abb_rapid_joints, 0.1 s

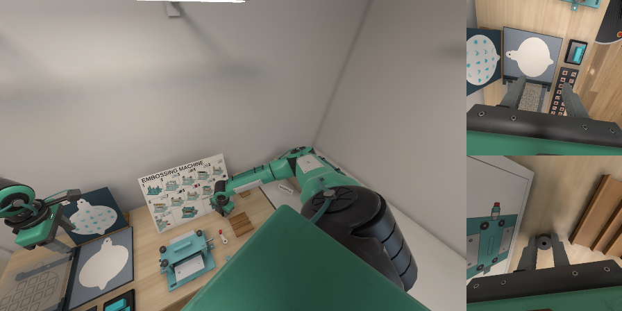R joints 45 52 -86 91 59 -59 -56, 490 -342 15, 0 0 -100, -98 -20 0, 23. L joints 101 33 -115 96 -82 70 -48, 608 157 333, 0 0 -100, -95 31 0, 59. Torso joints 865. Base. Camera 118 -59 843, 54 -52 -66, -69 -73 0
T_ROB_R: MoveAbsJ [45.1,52.4,-86.4,90.8,59.0,-59.4,-55.5], vmax, fine, tool0;
T_ROB_R: g_MoveTo 22.9;
T_ROB_L: MoveAbsJ [101.5,32.8,-115.1,96.4,-82.4,70.2,-47.7], vmax, fine, tool0;
T_ROB_L: g_MoveTo 59.5;
Set_torso [864.5];
Set_base [0.0,0.0,0.0];

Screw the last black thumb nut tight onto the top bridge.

T_ROB_R: MoveAbsJ [46.0,53.5,-86.4,92.9,59.4,-60.5,-57.5], vmax, fine, tool0;
T_ROB_R: g_MoveTo 0.0;
Set_base [0.0,0.1,0.0];
